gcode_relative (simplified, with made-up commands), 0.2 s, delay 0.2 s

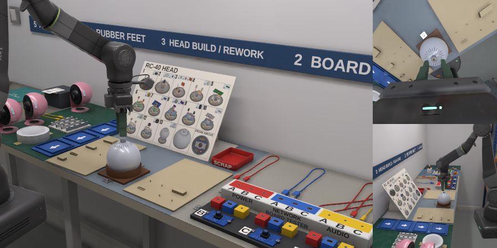R 394 -226 145, 0 0 -100, -68 -73 0, 31. Base. Camera -630 -959 596, 84 43 -33, 45 -89 1

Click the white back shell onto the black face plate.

G91 G1 X-15.8 Y3.4 Z12.2 A0.0 B0.0 C0.0 S59.5
